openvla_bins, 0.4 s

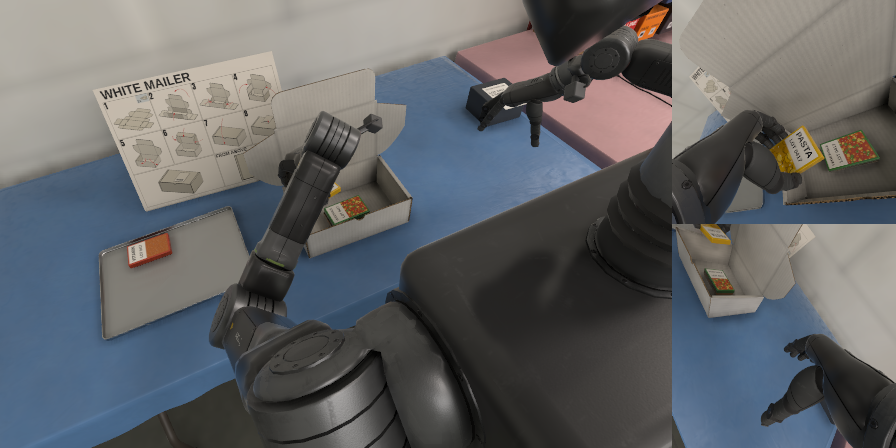R 376 -198 808, 6 63 77, -82 -42 40, 96, tips 15 -10 124, 21 105 125, 4 104 126, -12 105 121, -28 103 103. L -48 -75 777, 5 63 78, 60 60 -53, 54, tips 16 -8 125, 21 -77 125, 4 -77 125, -13 -77 122, -27 -73 109. Base. Camera 1454, -6 -63 -77

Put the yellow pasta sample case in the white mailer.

128 128 128 128 128 128 255 128 128 128 128 128 128 128 128 128 128 128 128 128 128 128 180 111 141 131 157 163 104 128 128 128 128 128 128 128 128 128 128 128 128 128 128 128 128 128 128
